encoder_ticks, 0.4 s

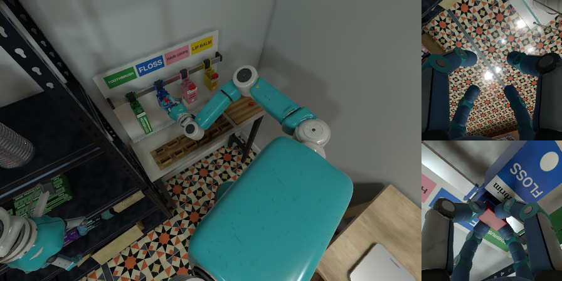R joints 85 36 -102 100 -3 -93 31, 615 -154 301, 98 -20 0, 20 98 3, 22, tips 0 -17 121, 13 0 120, 0 18 122, -11 0 119. L joints 110 95 -64 114 -51 115 -37, 292 359 517, 1 0 -100, 0 -100 0, 48, tips 0 31 123, 30 0 124, 0 -30 124, -30 0 124. Torso joints 576. Base. Camera 61 186 976, 33 -39 -86, -75 -67 1
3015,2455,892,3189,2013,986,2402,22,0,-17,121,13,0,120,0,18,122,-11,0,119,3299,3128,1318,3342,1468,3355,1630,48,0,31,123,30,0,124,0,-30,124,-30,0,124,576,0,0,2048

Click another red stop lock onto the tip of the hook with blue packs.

3013,2457,894,3205,2010,969,2399,8,0,16,94,-26,0,79,0,-26,76,25,0,80,3299,3128,1318,3343,1469,3355,1630,48,0,31,123,31,0,124,0,-31,124,-31,0,124,576,0,0,2048
